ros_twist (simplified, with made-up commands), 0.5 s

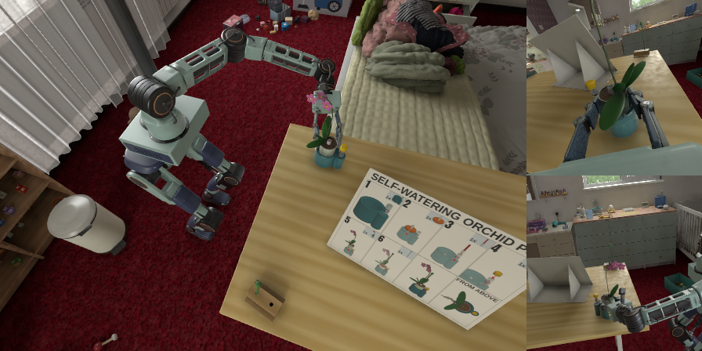R 589 138 89, 31 -91 -28, -95 -32 0, 58. Base. Camera 606 -459 852, -21 45 -87, 94 35 -5

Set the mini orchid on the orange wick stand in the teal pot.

twist: {linear: {x: 0.000, y: -0.001, z: -0.012}, angular: {x: 0.00, y: 0.00, z: 0.00}}
gripper: {position: 0.072}
cmd_vel: {linear: {x: 0.000, y: 0.000}, angular: {z: 0.000}}
